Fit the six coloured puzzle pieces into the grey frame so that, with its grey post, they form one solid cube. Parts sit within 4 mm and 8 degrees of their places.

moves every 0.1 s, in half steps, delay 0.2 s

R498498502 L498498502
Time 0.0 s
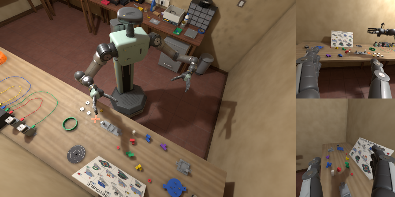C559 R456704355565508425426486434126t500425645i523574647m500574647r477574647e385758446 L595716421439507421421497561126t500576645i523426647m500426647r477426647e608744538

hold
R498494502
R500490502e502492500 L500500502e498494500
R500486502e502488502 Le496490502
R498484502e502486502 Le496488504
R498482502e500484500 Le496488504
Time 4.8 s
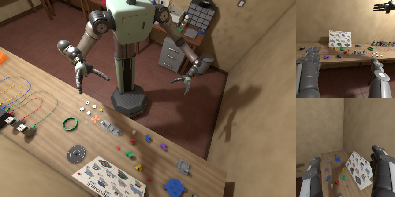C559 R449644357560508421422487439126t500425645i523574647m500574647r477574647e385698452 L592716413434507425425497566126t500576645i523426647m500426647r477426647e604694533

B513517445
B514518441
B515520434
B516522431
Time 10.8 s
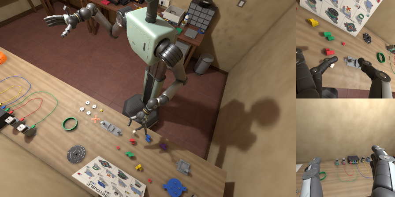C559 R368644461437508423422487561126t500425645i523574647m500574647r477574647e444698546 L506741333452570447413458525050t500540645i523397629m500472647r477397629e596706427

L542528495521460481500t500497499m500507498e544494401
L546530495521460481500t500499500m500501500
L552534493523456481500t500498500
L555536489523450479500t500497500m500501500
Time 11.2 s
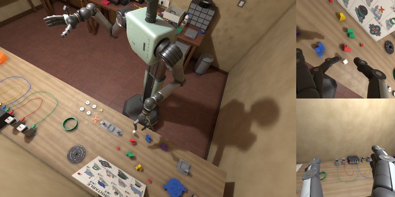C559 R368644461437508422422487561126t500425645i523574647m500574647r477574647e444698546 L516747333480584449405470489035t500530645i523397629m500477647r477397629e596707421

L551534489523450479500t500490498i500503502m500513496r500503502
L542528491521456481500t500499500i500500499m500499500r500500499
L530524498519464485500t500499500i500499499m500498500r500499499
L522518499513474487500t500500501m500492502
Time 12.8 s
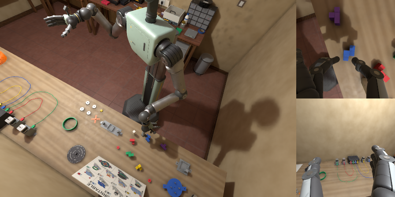C559 R368644460437508422422486561126t500425645i523574647m500574647r477574647e444698546 L536771329524594476422504437031t500525645i523397629m500477647r477397629e591710396

L508526494
L506516496
hold
Lt500501500
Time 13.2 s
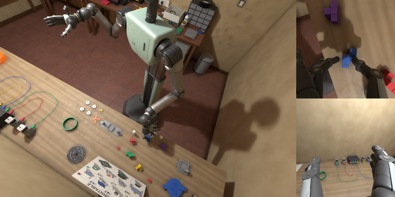C559 R368644460437508422422486561126t500425645i523574647m500574647r477574647e444698546 L537778327524594476422504437031t500525645i523397629m500477647r477397629e589711398

hold
Lt500501500
Lt500496500m500504500
Lm500505500
Lt500496500
Lt500495500m500505500
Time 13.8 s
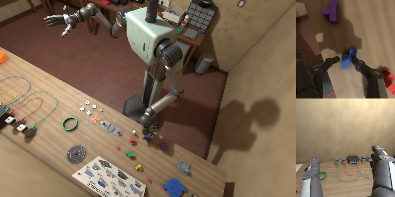C559 R368644461437508422422487561126t500425645i523574647m500574647r477574647e444698546 L537778327524594476422503437030t500524645i523397629m500477647r477397629e588711399

Lt500496500m500505500
Lt500496500m500500499
Lt500499500m500503499
L502502502t500492497i500504503m500515494r500504503
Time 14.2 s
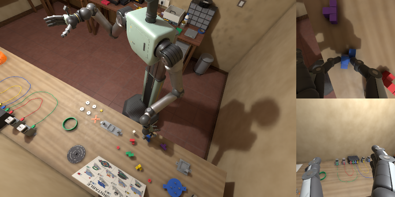C559 R368644461437508422422487561126t500425645i523574647m500574647r477574647e444698546 L537778327524594476422503437020t500519645i523397629m500482647r477397629e588711399

Lt500485493i500506505m500527488r500506505
Lt500481491i500506505m500532483r500506505
L504490500500502500500i500506505m500529484r500506505
L504470500t500487495i500506505m500522491r500506505
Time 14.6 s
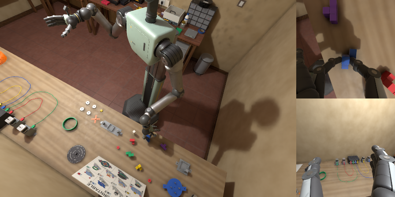C559 R368644460437508422422487561126t500425645i523574647m500574647r477574647e444698546 L537778327524594476422504437014t500517644i523401632m500485646r477401632e588711399

L515454489500508500500t500493498i500507505m500512496r500507505
L534446474500518500500i500507504r500507504
L558446458500526500500i500507504m500513495r500507504
L577448445500532500500t500491497i500507504m500514495r500507504
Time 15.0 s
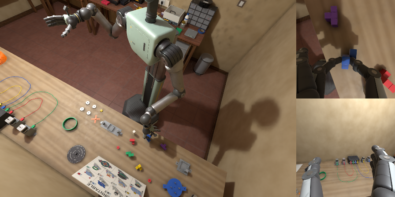C559 R368644460437508422422486561126t500425645i523574647m500574647r477574647e444698546 L539771325523594474419504441015t500517644i523408637m500485646r477408637e591710401

L588452437500536500500i500507504r500507504
L594458432500538500500t500490496i500507504m500516493r500507504
L598466430498538498500t500488495i500507504m500518492r500507504
L598474430498538498500t500487495m500520491
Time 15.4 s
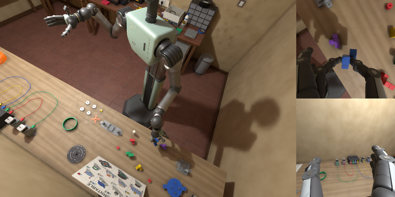C559 R368644461437508423422486561126t500425645i523574647m500574647r477574647e444698546 L556760312515594470407503464015t500518644i523416642m500485646r477416642e575717413

L600478430500538498500t500485494m500522490
L600482430500538498500t500484493m500524488
L602486426500538500500
L600490426500538500500
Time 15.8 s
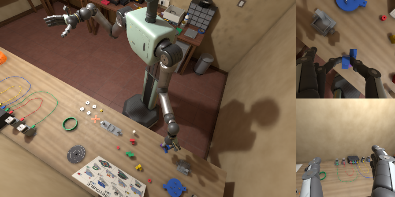C559 R368644460437508422422487561126t500425645i523574647m500574647r477574647e444698546 L577755297506594467400504492014t500517644i523422645m500485646r477422645e552718398

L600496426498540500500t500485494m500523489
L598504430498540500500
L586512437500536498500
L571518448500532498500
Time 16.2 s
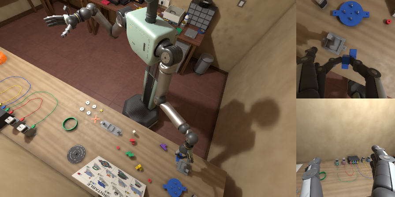C559 R368644460437508422422486561126t500425645i523574647m500574647r477574647e444698546 L596754283496594466402503519014t500517644i523422645m500485646r477422645e553713378

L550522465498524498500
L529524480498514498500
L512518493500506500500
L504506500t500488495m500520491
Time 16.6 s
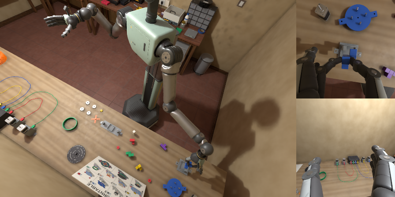C559 R368644460437508422422486561126t500425645i523574647m500574647r477574647e444698546 L612759271488594468409503542014t500517644i523422645m500485646r477422645e567704362

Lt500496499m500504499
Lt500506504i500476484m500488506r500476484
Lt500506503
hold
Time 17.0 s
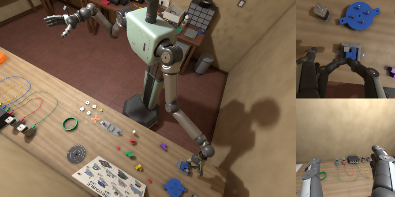C559 R368644460437508422422486561126t500425645i523574647m500574647r477574647e444698546 L613761269488594469410503544000t500511642i523422645m500497642r477422645e570703361

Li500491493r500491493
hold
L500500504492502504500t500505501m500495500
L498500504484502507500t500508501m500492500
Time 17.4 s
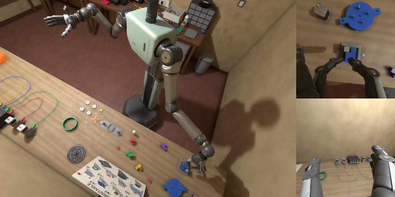C559 R368644460437508422422486561126t500425645i523574647m500574647r477574647e444698546 L613761269488594468410503544012t500516644i523398629m500486647r477398629e570703361

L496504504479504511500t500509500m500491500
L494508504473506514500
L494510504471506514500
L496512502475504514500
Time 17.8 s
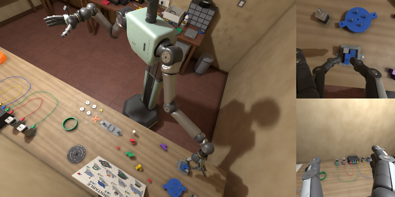C559 R368644460437508422422486561126t500425645i523574647m500574647r477574647e444698546 L613762270481588457411503546026t500522645i523397629m500479647r477397629e565703360

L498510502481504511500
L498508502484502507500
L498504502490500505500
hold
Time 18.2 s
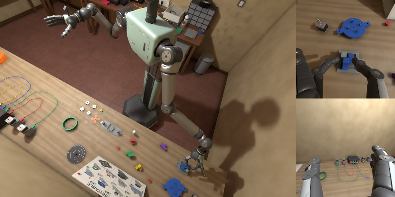C559 R368644460437508422422486561126t500425645i523574647m500574647r477574647e444698546 L612764269472577443413504549031t500525645i523397629m500476647r477397629e563701357

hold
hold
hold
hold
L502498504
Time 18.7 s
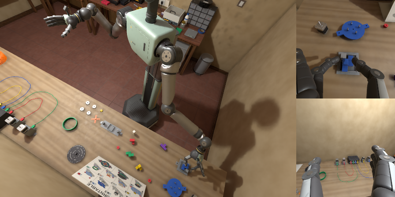C559 R368644460437508422422486561126t500425645i523574647m500574647r477574647e444698546 L611765269471575441413504548031t500525645i523397629m500476647r477397629e562701357

L502498506
hold
hold
L500516500500496500500
L500536496502494502500
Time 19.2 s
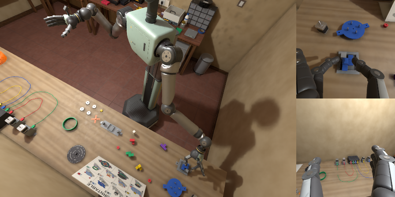C559 R368644460437508422422486561126t500425645i523574647m500574647r477574647e444698546 L611765270471575441413504548031t500525645i523397629m500476647r477397629e562701357

L502540498502494502500
L504534500
L500528502
L500520502
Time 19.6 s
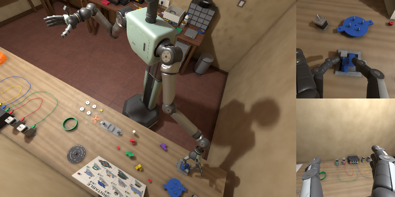C559 R368644460437508422422486561126t500425645i523574647m500574647r477574647e444698546 L611772269472576441411502545031t500525645i523397629m500476647r477397629e565702359

L500510502
hold
hold
hold
